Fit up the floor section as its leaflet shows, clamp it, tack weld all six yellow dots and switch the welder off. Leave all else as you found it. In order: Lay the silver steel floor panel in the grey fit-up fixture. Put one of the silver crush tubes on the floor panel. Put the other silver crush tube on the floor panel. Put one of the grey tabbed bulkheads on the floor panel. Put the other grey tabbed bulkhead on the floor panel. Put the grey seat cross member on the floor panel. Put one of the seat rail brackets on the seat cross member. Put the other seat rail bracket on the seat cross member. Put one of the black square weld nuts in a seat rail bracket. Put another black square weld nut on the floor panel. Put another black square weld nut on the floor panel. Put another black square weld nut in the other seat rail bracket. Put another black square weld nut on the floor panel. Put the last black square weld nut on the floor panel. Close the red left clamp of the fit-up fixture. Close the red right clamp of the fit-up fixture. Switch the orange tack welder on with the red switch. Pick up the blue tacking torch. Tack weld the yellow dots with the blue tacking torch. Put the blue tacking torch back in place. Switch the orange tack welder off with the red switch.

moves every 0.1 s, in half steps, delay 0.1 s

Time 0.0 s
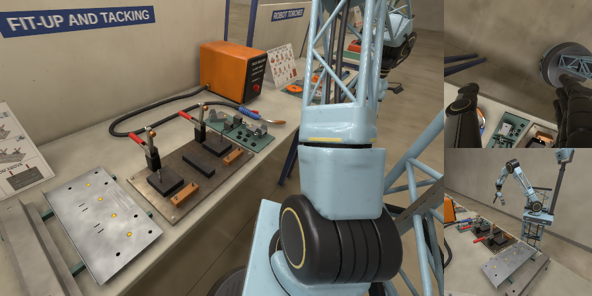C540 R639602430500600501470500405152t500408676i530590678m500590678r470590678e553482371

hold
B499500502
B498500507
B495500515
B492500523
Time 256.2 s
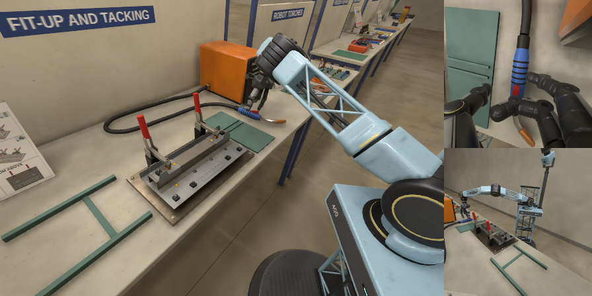C540 R553640518480597487553522582017t500435676i530522678m500475619r470522678e547547416

Rr500498500
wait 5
R503494501504504494500
R506490504507508486500e470502483
R507490506511514475500
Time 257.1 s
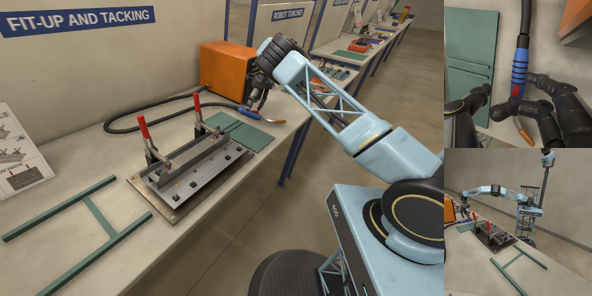C540 R554639518482598489555520581017t500435676i530521678m500475619r470520678e545547414

R510500509515516469500
R510512507513514475500
R508520503510510483500
R505516502
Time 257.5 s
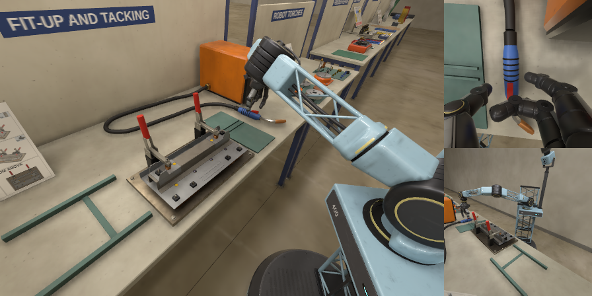C540 R556640520498600498565503576017t500435676i530521678m500475619r470520678e536550409

hold
hold
hold
hold
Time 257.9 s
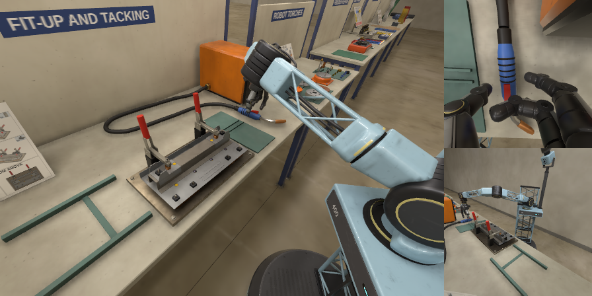C540 R556642520500600499566500575017t500435676i530521678m500475619r470520678e535550409

R499512498500490500500
R499524498500482500500
R499536498500486500500
R500538500e496522502
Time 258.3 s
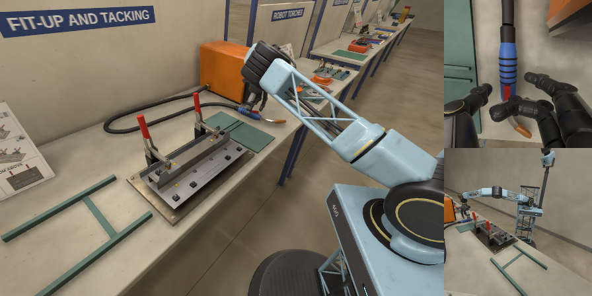C540 R556646520500600499559500580017t500435676i530521678m500475619r470520678e535552409

R500536500e496522502
R500530500e496520502
R500518500
R502512499
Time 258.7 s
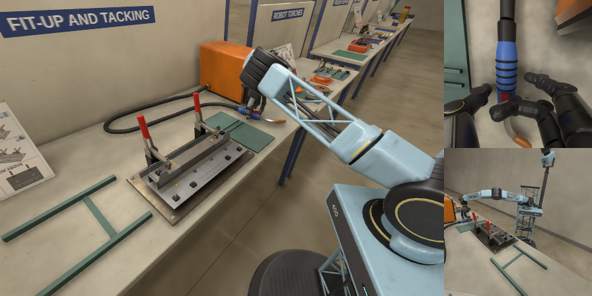C540 R556652520500600499559501580017t500435676i530521678m500475619r470520678e535556410

R500506500
hold
hold
hold
Rt500526500i500487496r500486495
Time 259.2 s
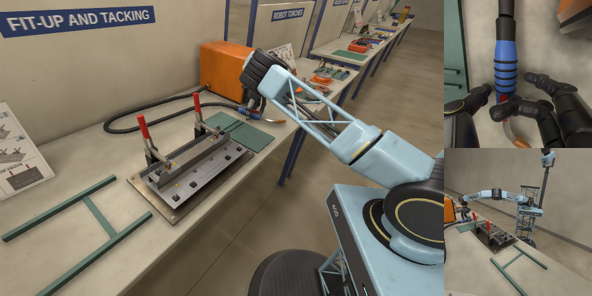C540 R556653520500600499559500580017t500435676i530521678m500475619r470520678e535556410

Rt500525501i500486495
Rt500523500i500486494r500486494
Rt500522499i500486494r500487494
Rt500524497i500487493r500487493
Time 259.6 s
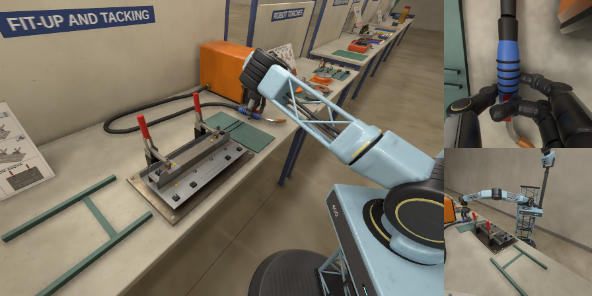C540 R556653520500600499559501581000t500454678i530508674m500475619r470508674e535556410

Rt500525495i500487493r500487493
Rt500524495
hold
Rm500499499
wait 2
R498480496501504497500
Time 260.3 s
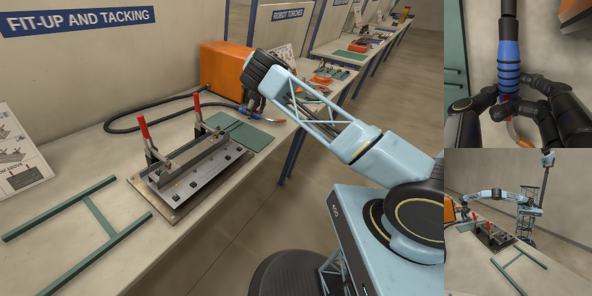C540 R556653520500600499559501581000t500455678i530508674m500474619r470508674e535556410

R493460490499508494500
R481432473497510493500
R469414455494512492500e465462461
R454410435494508492500
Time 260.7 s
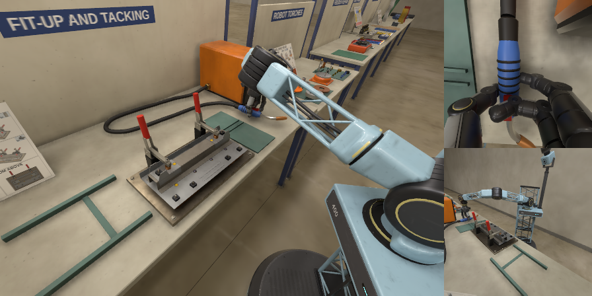C540 R554645516503600497563500577000t500455678i530508674m500474618r470508674e531551405

R442418419492504493500
R436422410
R438420411496500500500e450440417
R440418411499498507500e456432412
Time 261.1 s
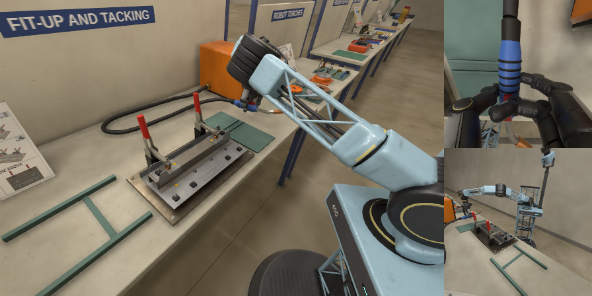C540 R543629501508600494566500575000t500456678i530509674m500474618r470508673e520539390

R440418411502498514500e468422409
R441416412505498522500
R442414414509498529500
R442416414511496534500e509388397
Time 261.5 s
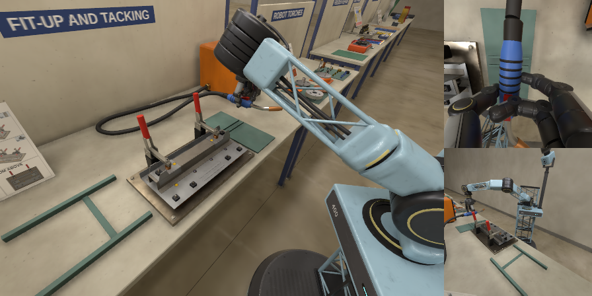C540 R531614483498600497566504575000t500456678i530511674m500474618r470507672e515522370

R443420412513492540500e522386396
R440426411516490545500e536386399
R439432413518490549500
R436442417519494546500
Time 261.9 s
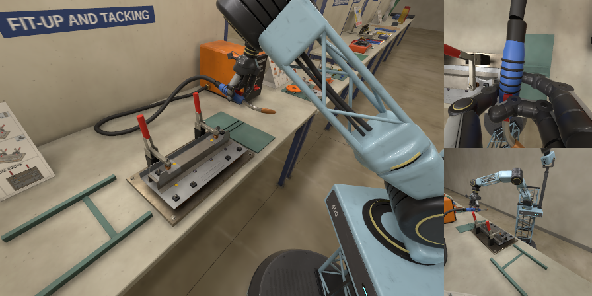C540 R519599466471595508562513577000t500456678i530511675m500474618r470506672e521500348

R428452418519502542500e550414401
R427464425517512532500
R430476433513520525500e541444405
R434484440511524519500e563436419
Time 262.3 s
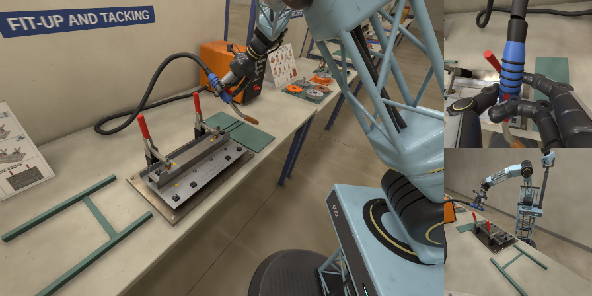C540 R504590451449583522563518576000t500456678i530511674m500474618r470506672e529485328

R433486444509526516500e580432434
R434486446508528514500e571444438
R432488445510530513500e543468430
R429488444511532515500
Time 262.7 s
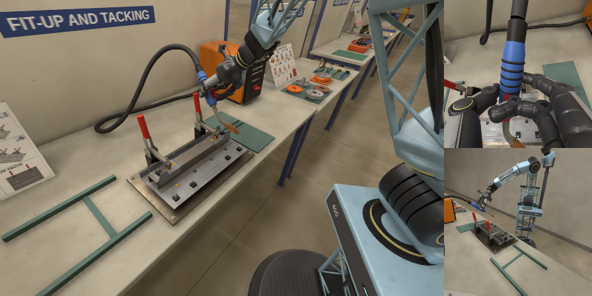C540 R491588440447575538575521563000t500456678i530511674m500474618r470506672e541475314

R426488443511532515500
R426486443511532515500
R426486443511532515500
R419486437514536516500m500501502
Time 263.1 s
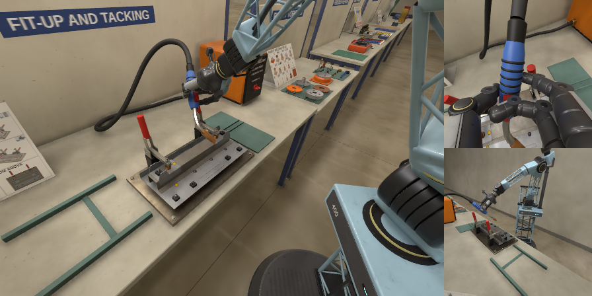C540 R477586429451568555586525545000t500456678i530511674m500474618r470506672e541476297

R412486436514538518500m500502503
R412496436514536516500m500503504
R425508446511532515500
R452524467509522511500
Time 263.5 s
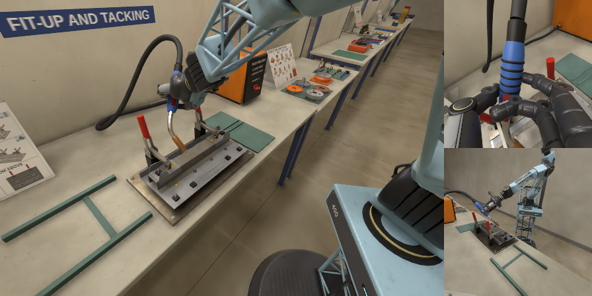C540 R461585417462559571592531524000t500456678i530511674m500476620r470506672e534485280

R476532485m500499501
R495524498
hold
R498504495
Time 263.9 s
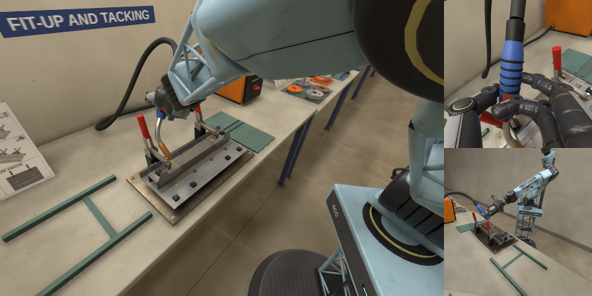C540 R457590415466556575593533517000t500456678i530511674m500476622r470507671e528493275

hold
hold
hold
hold
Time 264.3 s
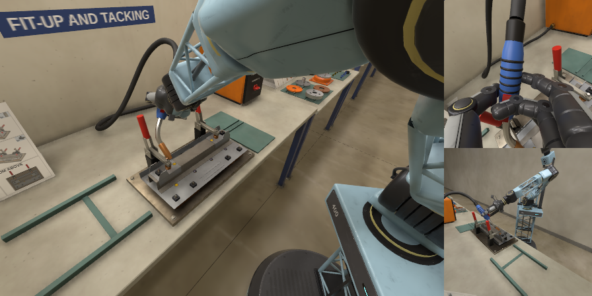C540 R457590415466556575593533517000t500456678i530510674m500476622r470507671e528492275

hold
hold
hold
R501514502504496505500
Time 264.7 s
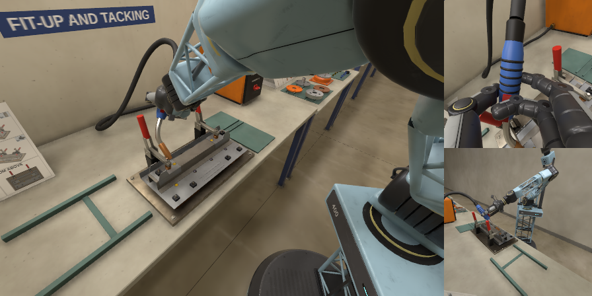C540 R457590415466556575593533517000t500456678i530510674m500476622r470507671e528492275

R501524508508494507500
R502528510508492507500
R499522507508492507500m500499497e432626432
R502514505507494506500m500499495e448602447
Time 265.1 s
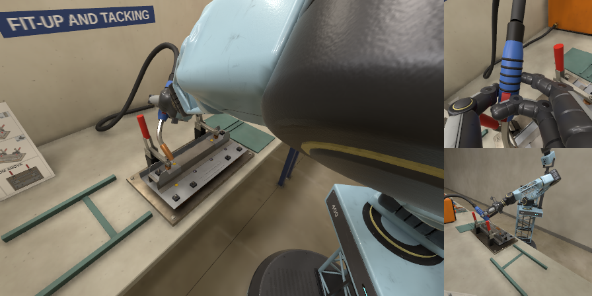C540 R458594417461554575591537521000t500456678i530510674m500475620r470506671e519507266

Rm500499494e469566466
Rm500499496e488528483
R502496504503498503500m500500501e493518490
Rm500500503r500489495e494516492
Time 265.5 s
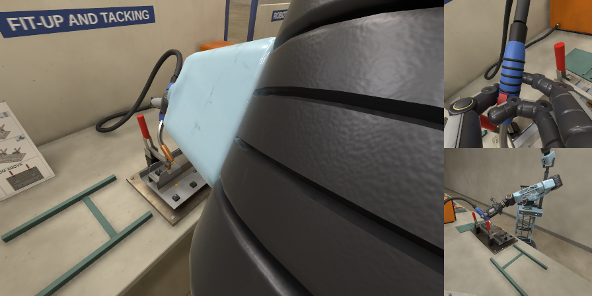C540 R458595417459552575590537523000t500456678i530511674m500474616r470505671e515514263

hold
hold
hold
hold
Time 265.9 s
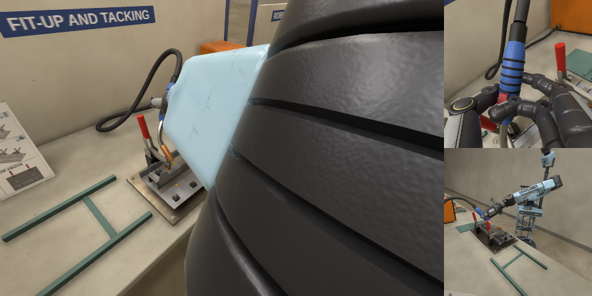C540 R458595417459551576590537523000t500456678i530511674m500474618r470505671e515514263

hold
hold
hold
R499500503507494506500
R499500507510488513500e457604462
